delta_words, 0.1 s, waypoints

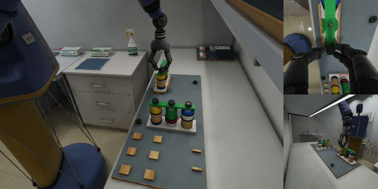R 79 433 911, 0 100 -1, 95 0 -32, 23, tips 0 -27 176, 15 18 178, -15 19 178. Camera 600, -5 56 83, 100 8 0

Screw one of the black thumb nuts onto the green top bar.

R left 1 away 1 tipaway 0 close 16t500504499i500498499m500497499
